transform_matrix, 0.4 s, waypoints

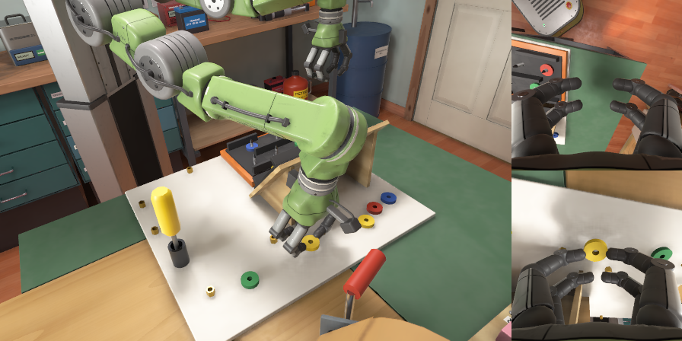R 541 -345 42, -18 11 -98, -51 -86 0, 25, tips 18 -21 130, 18 20 131, -18 13 128, -18 -12 128. L 507 165 148, 0 0 -100, 51 86 0, 39, tips 18 28 131, 18 -28 131, -18 -28 131, -18 28 131. Base. Camera 636 -791 529, -29 76 -59, 95 31 -7
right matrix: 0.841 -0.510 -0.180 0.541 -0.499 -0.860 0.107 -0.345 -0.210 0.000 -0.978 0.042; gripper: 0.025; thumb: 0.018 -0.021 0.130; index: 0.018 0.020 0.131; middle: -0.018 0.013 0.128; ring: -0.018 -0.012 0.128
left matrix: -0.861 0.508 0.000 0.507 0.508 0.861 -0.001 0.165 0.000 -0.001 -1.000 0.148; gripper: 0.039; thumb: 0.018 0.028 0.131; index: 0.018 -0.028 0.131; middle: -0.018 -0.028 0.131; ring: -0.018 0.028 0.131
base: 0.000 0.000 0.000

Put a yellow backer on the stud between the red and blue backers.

right matrix: 0.835 -0.519 -0.182 0.554 -0.507 -0.855 0.108 -0.316 -0.212 0.002 -0.977 0.148; gripper: 0.011; thumb: 0.018 -0.017 0.129; index: 0.018 0.013 0.128
left matrix: -0.861 0.508 0.000 0.507 0.508 0.861 -0.002 0.165 -0.001 -0.002 -1.000 0.148; middle: -0.018 -0.029 0.131; ring: -0.018 0.029 0.131
